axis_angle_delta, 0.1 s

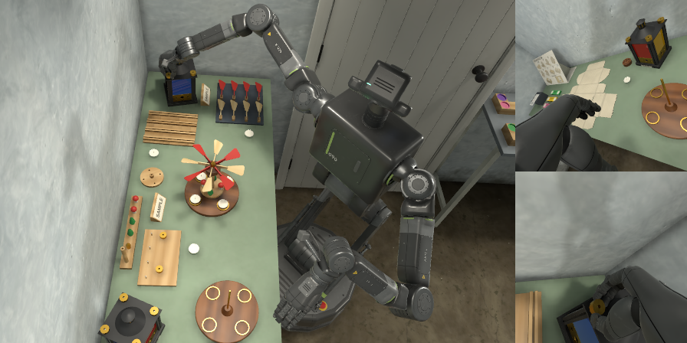R 160 -824 177, 0 0 -100, 11 -99 0, 16, tips 14 33 123, 24 64 125, 6 62 124, -10 41 57, -22 41 51. L 483 203 287, 0 0 -100, -100 0 0, 96, tips 15 12 123, 21 -106 124, 4 -106 125, -13 -107 122, -28 -104 102. Base. Camera 939 374 1521, -45 -37 -81, -74 67 10

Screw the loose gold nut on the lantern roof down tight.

right position: 0.1 -0.1 0.2; rotation: 0.00 0.00 -1.00 27.5; gripper: 0.2; thumb: 0.1 0.3 0.0; index: 0.0 -0.2 0.0; middle: -0.1 -0.2 0.0; ring: 0.0 0.0 0.1; little: 0.0 0.0 0.0
left position: 0.0 0.0 0.0
base: 0.0 0.0 0.0
